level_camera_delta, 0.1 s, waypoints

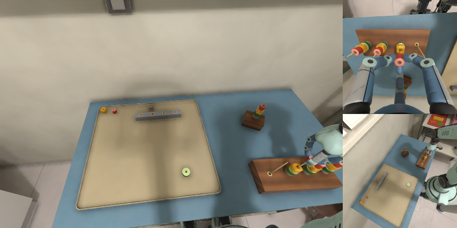R 453 477 193, 4 100 -5, -89 6 45, 19, tips 0 -19 146, 14 8 147, -15 8 147. Base. Camera 1469, 0 79 62, 100 0 0

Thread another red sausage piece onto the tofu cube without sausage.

R500513500500500500485t500502499i495497498m506497498 B500501500
